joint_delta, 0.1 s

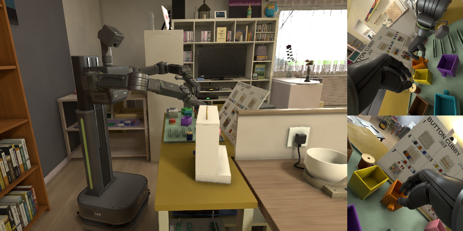R joints 92 15 -108 77 50 -40 65, 660 29 856, 21 8 -97, 90 38 22, 11, tips 13 27 105, 20 51 106, 5 51 105, -8 34 56, -18 33 50. L joints 102 53 -101 101 90 -43 10, 582 161 953, 11 -9 -99, -76 64 -15, 6, tips 12 -31 104, 20 -48 105, 5 -49 105, -8 -34 55, -18 -33 50. Torso joints 625. Base. Camera 805 -1180 1200, -25 93 -27, 97 26 -2

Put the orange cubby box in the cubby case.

R500503500502498500501501t500500500i500500500m500500500r500500500l500500500 L500500500500500500500499t500500500i500500500m500500500r500500500l500500500 B500500500
